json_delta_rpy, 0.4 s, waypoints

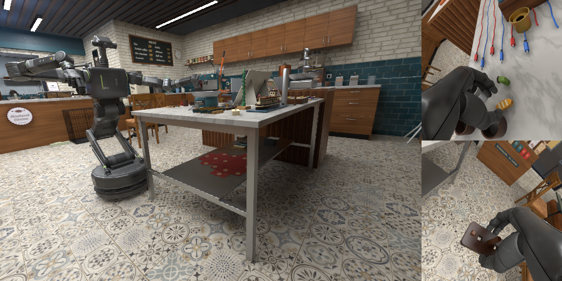R 481 -327 952, 0 0 -100, 100 0 0, 45, tips 15 15 124, 24 75 126, 6 76 125, -10 42 56, -22 42 51. L 495 686 846, 0 0 -100, 41 -91 0, 30, tips 15 -25 124, 24 -69 125, 6 -70 125, -10 -40 66, -21 -39 60. Base. Camera 1785 -657 934, -64 72 -27, 76 65 -4

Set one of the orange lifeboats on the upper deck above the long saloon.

{"right": {"position": {"x": 0.2, "y": 0.0, "z": 0.0}, "grip": 0.32, "thumb": {"thumb_x": 0.5, "thumb_y": 12.8, "thumb_z": -1.9}, "index": {"index_x": -0.4, "index_y": -5.3, "index_z": -1.5}, "middle": {"middle_x": -0.5, "middle_y": -5.7, "middle_z": -2.1}, "ring": {"ring_x": -0.2, "ring_y": -0.5, "ring_z": 0.3}, "little": {"little_x": 0.3, "little_y": 0.0, "little_z": 0.0}}, "left": {"position": {"x": 4.5, "y": -1.4, "z": -29.7}, "rotation": {"roll": 0.0, "pitch": 0.5, "yaw": 1.0}, "thumb": {"thumb_x": 0.1, "thumb_y": -0.6, "thumb_z": 0.2}, "index": {"index_x": 0.0, "index_y": 0.1, "index_z": 0.0}, "middle": {"middle_x": 0.0, "middle_y": 0.4, "middle_z": -0.3}, "ring": {"ring_x": 0.0, "ring_y": 0.0, "ring_z": 0.1}, "little": {"little_x": 0.5, "little_y": 0.0, "little_z": 0.4}}, "base": {"forward": -0.2, "left": -0.1, "turn_left": 0.0}}
